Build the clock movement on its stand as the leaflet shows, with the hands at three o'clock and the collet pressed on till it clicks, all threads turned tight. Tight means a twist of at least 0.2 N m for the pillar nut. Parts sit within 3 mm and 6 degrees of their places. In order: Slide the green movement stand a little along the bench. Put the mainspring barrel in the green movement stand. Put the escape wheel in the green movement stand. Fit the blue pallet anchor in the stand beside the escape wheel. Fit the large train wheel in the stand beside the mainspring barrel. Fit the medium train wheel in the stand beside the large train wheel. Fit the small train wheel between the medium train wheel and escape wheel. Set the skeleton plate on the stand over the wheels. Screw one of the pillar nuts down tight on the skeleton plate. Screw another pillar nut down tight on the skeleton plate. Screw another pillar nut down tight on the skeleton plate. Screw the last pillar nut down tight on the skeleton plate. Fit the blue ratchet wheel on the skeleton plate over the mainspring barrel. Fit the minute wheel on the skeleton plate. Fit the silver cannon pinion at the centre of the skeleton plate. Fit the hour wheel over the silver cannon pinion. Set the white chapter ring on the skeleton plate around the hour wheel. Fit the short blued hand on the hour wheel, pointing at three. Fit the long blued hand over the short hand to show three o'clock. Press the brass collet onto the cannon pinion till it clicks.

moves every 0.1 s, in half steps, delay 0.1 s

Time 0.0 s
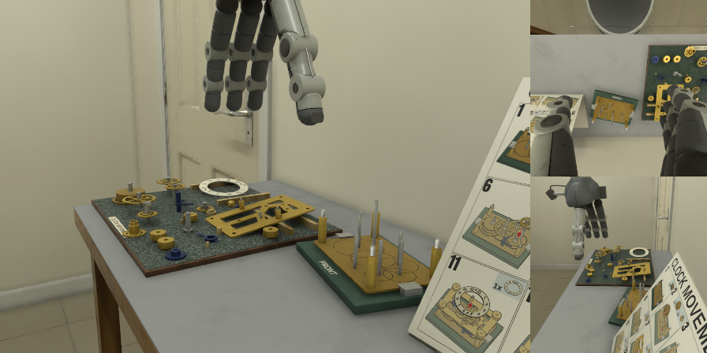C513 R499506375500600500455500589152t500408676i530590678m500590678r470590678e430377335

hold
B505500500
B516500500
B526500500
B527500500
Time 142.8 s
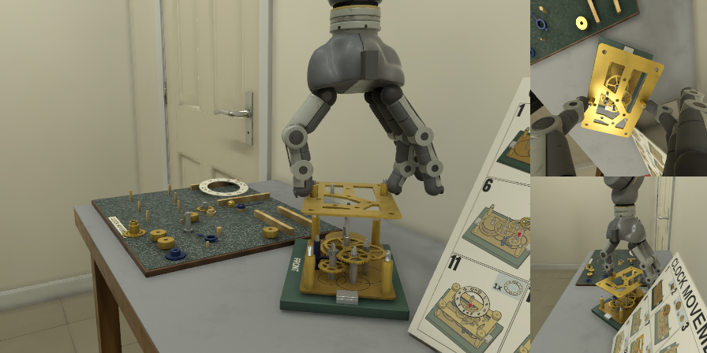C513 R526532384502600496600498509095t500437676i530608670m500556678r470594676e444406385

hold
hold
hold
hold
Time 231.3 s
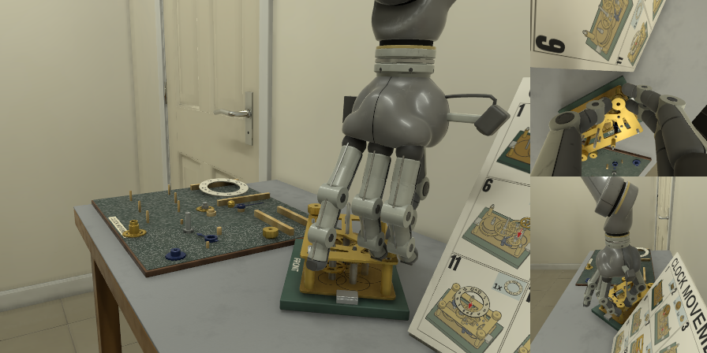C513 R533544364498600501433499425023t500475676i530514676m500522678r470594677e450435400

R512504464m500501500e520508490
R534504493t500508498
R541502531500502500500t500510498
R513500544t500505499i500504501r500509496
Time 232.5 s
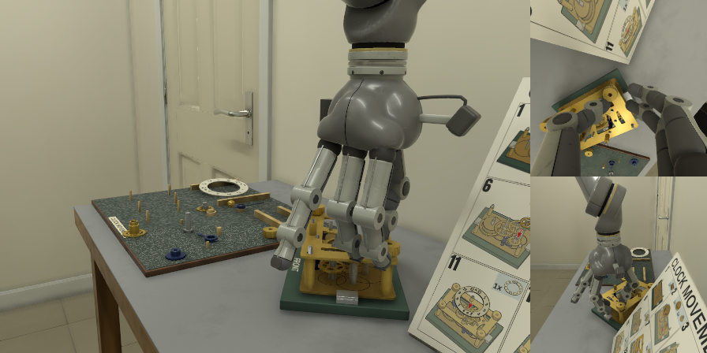C513 R528544364500600501433501425028t500471676i530523677m500522677r470615665e447434401

R535500460t500504499r500505496
R539500488t500508499r500504496
R541500529t500510499r500505496
R515500544t500505499r500503497
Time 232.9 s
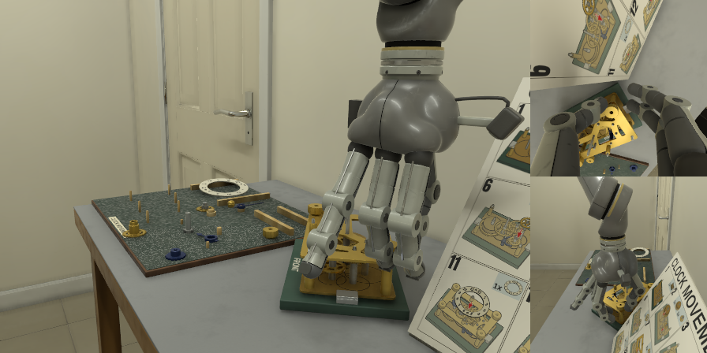C513 R535544360500600500433500426029t500471676i530523678m500524678r470618663e453437399

R481500535t500501500i500501500r500504497
R466500536t500499500m500497499
R466500536t500498500m500493498
R461500502m500491497
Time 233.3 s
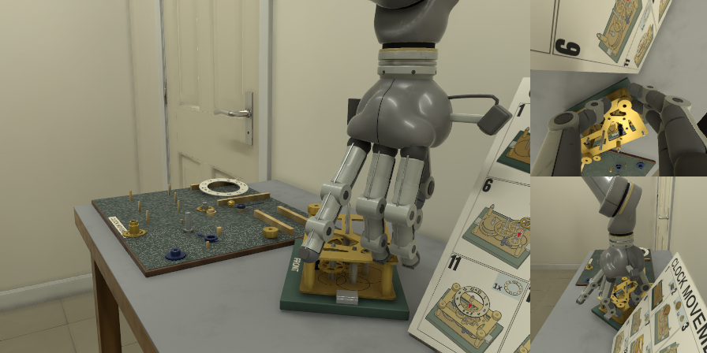C513 R534544367500600500433500426032t500475676i530524678m500531680r470622659e449437401

R456500464i500498499m500492498
R483500456m500499500e505494495
R519500467m500501501r500501499
R536500465m500502501
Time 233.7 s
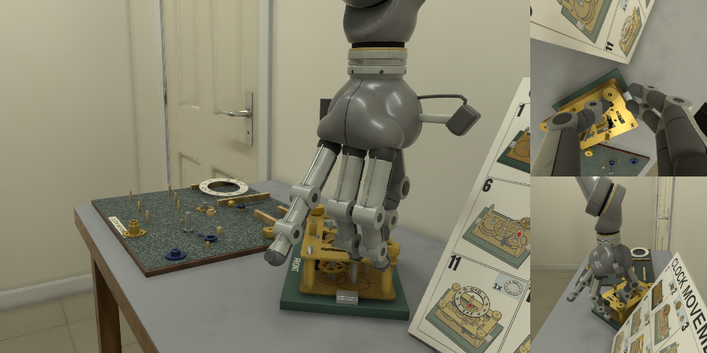C513 R527544365500600501433501426027t500472676i530524678m500522677r470623659e446434402

R535500460t500505499
R539500490t500508498
R541500531t500509498
R515500544t500504499
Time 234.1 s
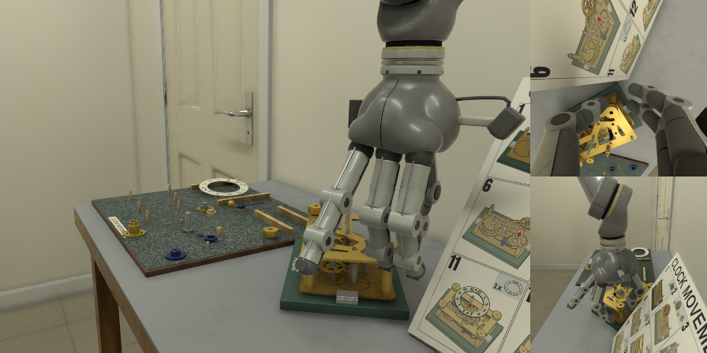C513 R536544360500600500433500426029t500471676i530524678m500524678r470624658e453437398

R481500533t500501500r500501499
R464500535t500499500
R466502538m500493498
R461502502m500491497
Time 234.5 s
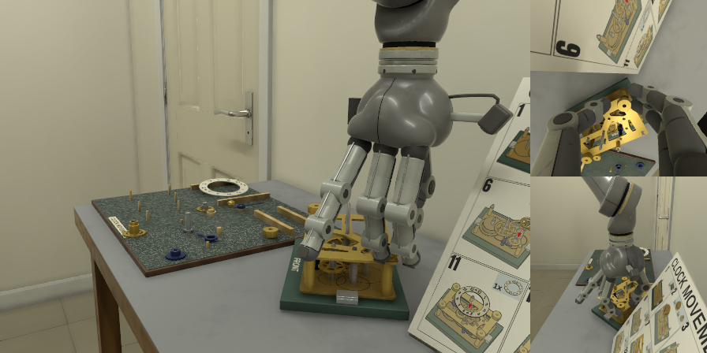C513 R534544367500600500433500426032t500475675i530524678m500531680r470624657e449437401

R456500464m500493498e483486505
R482498458m500499500
R519500467m500501501
R536502465t500502500m500502501
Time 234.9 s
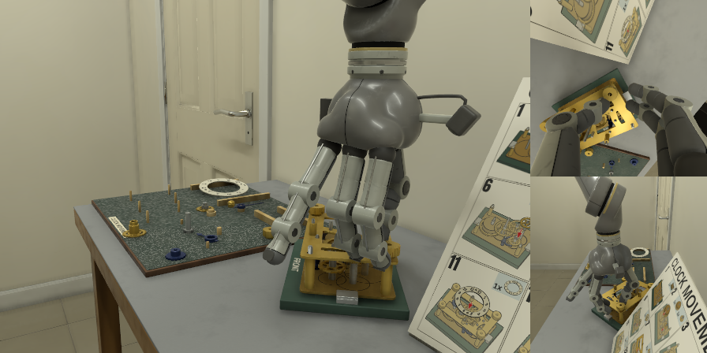C513 R527544365500600501433501426027t500472676i530524678m500522677r470624657e446435402

R535500458
R539500490t500508499
R541500531t500509498
R515500546t500504499
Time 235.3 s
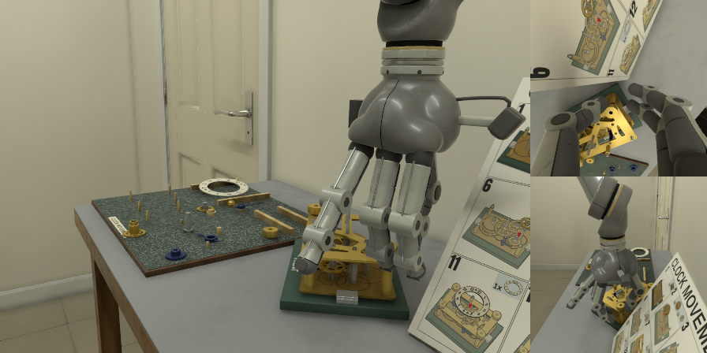C513 R536544360500600500433500426029t500471677i530524678m500524678r470625657e453437398

R479500532t500501500
R464500535t500499500
R466502536m500493498
R463502503m500491498
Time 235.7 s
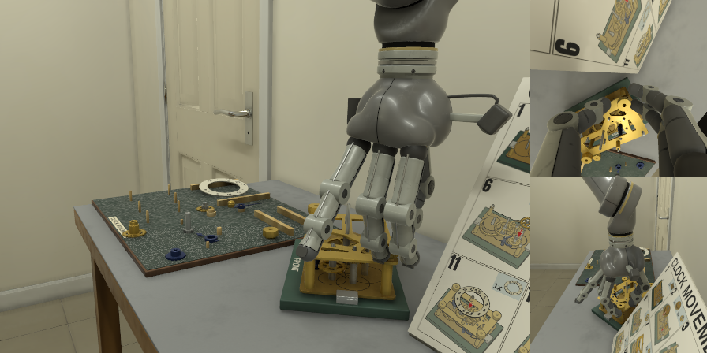C513 R534544367500600500433500426033t500474676i530524678m500531680r470625657e449437401

R456500464i500499500m500493498e481484504
R482498458m500499500
R519498467m500501500
R536502465
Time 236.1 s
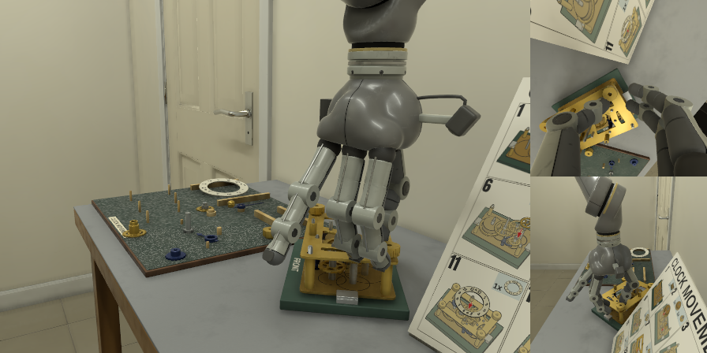C513 R527544365501600501433501426027t500472676i530525678m500522677r470625657e446435402

R535502460
R539500490t500508498m500501500
R541498531t500509498
R513500544t500504499
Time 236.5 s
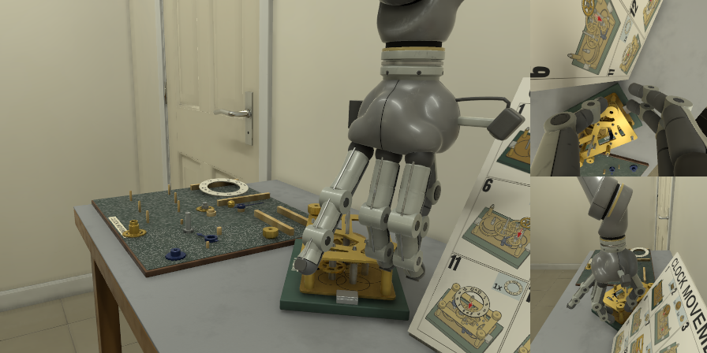C513 R537544361500600501433500426028t500472676i530525678m500524678r470625657e454438398

R481500533t500501500
R466500536t500499501
R466502536m500493499
R461502502t500499500m500491499e470492514
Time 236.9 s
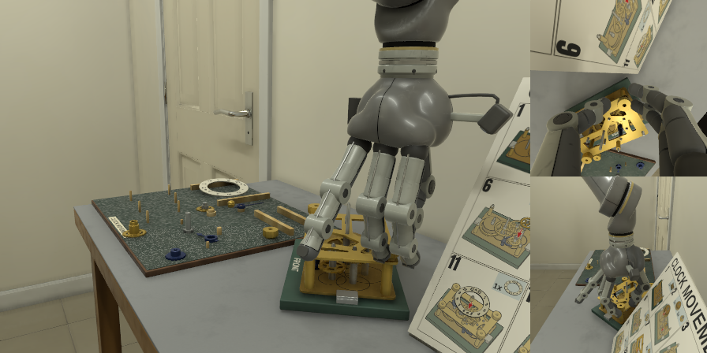C513 R534544367500600500433500426033t500474676i530525678m500531679r470625657e449437401

R456500464m500492499
R482498458m500498500
R519498467m500501500
R536502465m500502500
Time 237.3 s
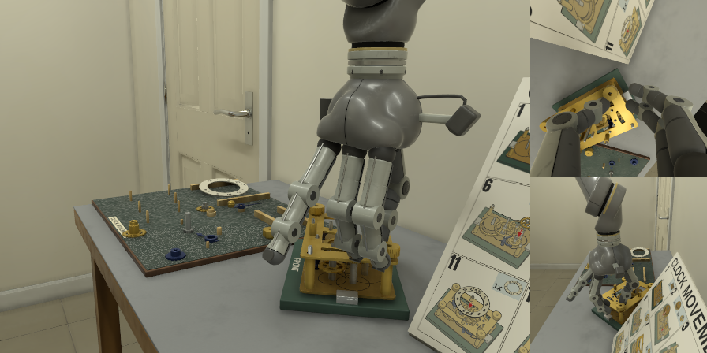C513 R528544364500600501433501425028t500471676i530525678m500522678r470625657e447435401

R535502460t500505499m500502500
R539500490t500508499
R541500531t500509498
R515500544t500504499
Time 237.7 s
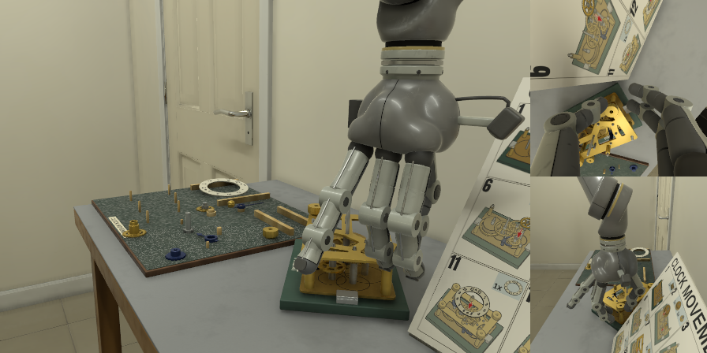C513 R536544360500600500433500426029t500471676i530525678m500524678r470625657e453436398

R481500533t500501500
R466500534t500499500
R468502538m500493499
R477502512m500491498e479500512
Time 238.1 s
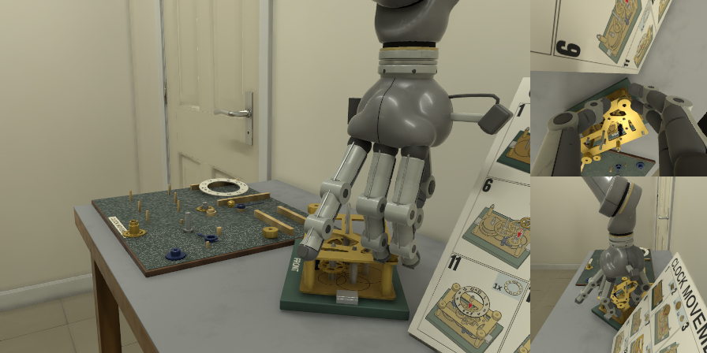C513 R534544368500600500433500426033t500474676i530525678m500531679r470625657e448437402

R484500480m500492498
R488500479i500497499m500496499
Rm500501500
R500500498i500499500
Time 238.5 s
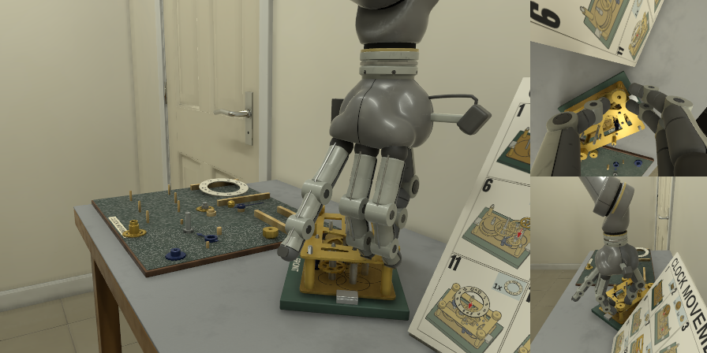C513 R531544367500600500433500426024t500474676i530525678m500522677r470625657e447436402

hold
hold
hold
R481500492
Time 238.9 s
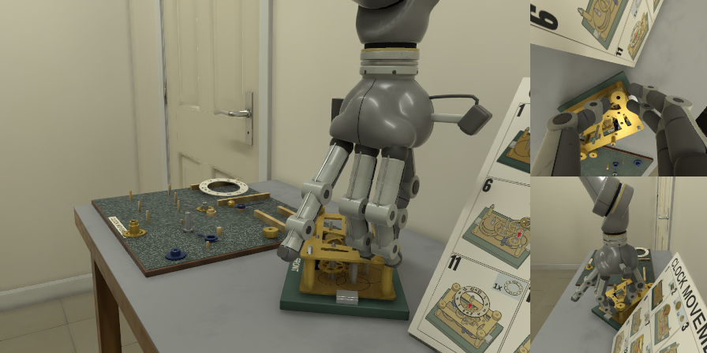C513 R531544366500600500433500426026t500474676i530524678m500524678r470625657e447436402

R471500484
R494500480
R523500476
R536502465t500502500
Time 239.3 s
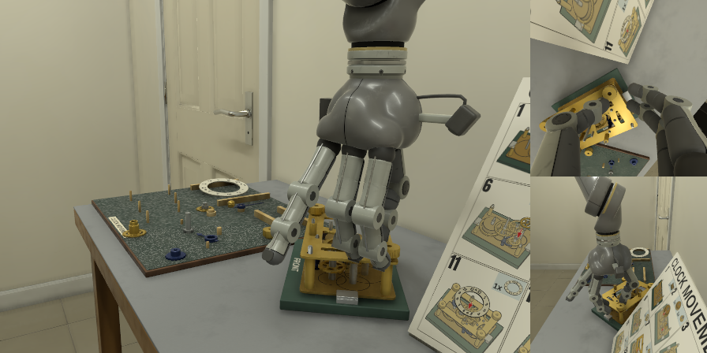C513 R528544364500600501433501426028t500472676i530524678m500524678r470625657e446434402

R535502458
R539502490t500508499
R541500531t500509498
R513500546t500504499
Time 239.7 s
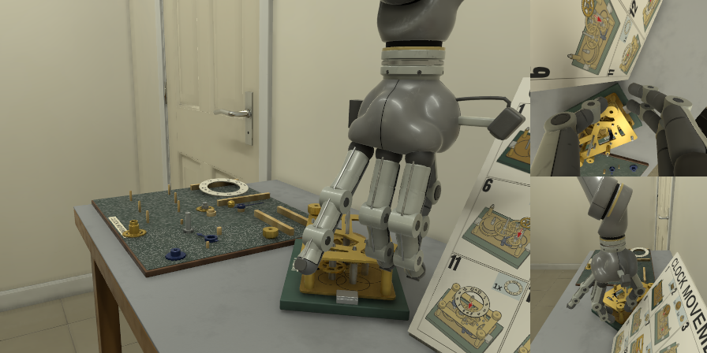C513 R536544360500600501433500426029t500471677i530524678m500524678r470625657e453436398

R481500533t500501500
R466500534t500499500e465502523
R468502536m500493499e465500521
R460502504m500491499e471488512
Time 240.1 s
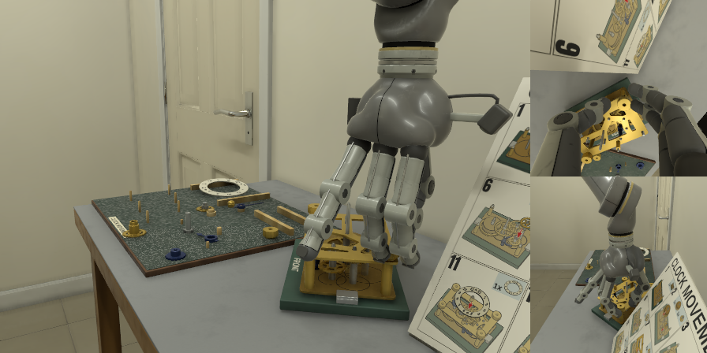C513 R534544367500600500433500426033t500474676i530524678m500531679r470625657e449437401

R456500464m500492499e481482504
R483500456m500498499e506490493
R519500467m500501500
R536500465
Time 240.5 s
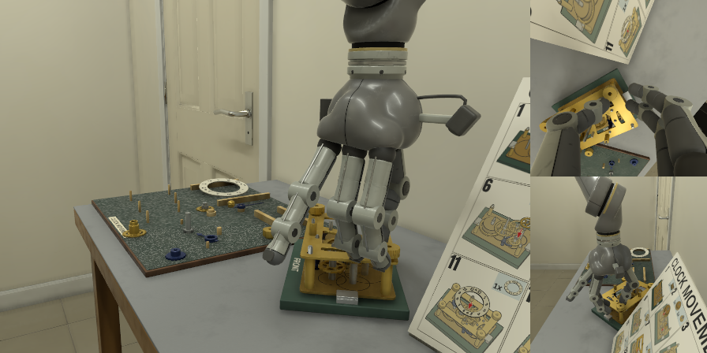C513 R527544365501600501433501426026t500472676i530525678m500522678r470625657e446435402

R535502460t500504499m500502500
R539502490t500508499
R541500531t500509498m500501500
R513500546t500504499
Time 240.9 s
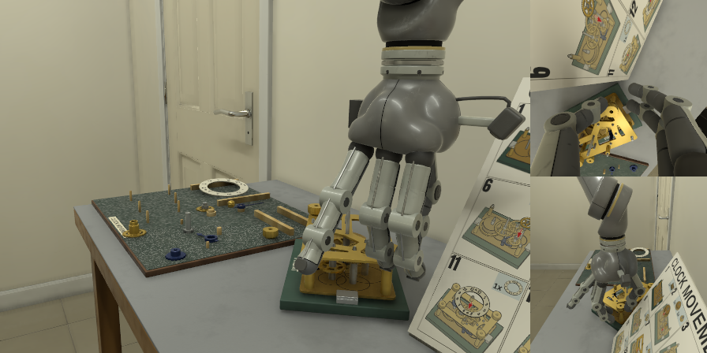C513 R536544360500600501433500426029t500471676i530524678m500524678r470625657e453437398

R479502532t500501500
R466500536t500499500
R470500539m500493499
R478502510t500499500m500491498
